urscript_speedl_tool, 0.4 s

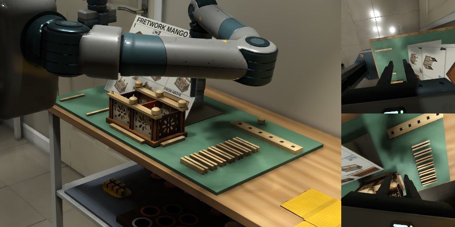R 106 599 1596, -1 100 -1, 24 0 -97, 42. L -227 582 1900, 0 100 0, 74 0 67, 36. Camera 747, 2 38 92, 100 -5 0

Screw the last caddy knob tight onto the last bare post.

speedl(in_tool([0.227, -0.037, 0.063, -0.01, 0.01, -1.01]), a=5) # right
rq_move(172) # right
speedl(in_tool([0.000, 0.000, 0.000, 0.00, 0.00, 0.00]), a=5) # left
rq_move(184) # left
